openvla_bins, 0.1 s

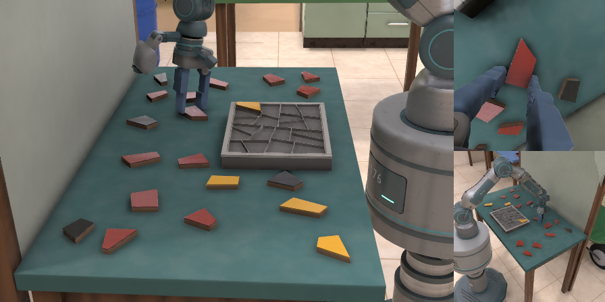R -110 -108 1516, -13 93 34, -81 9 -57, 43. Base. Camera 604, -2 -89 -45

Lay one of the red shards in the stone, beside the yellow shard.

128 124 126 128 127 129 109 128 128 128
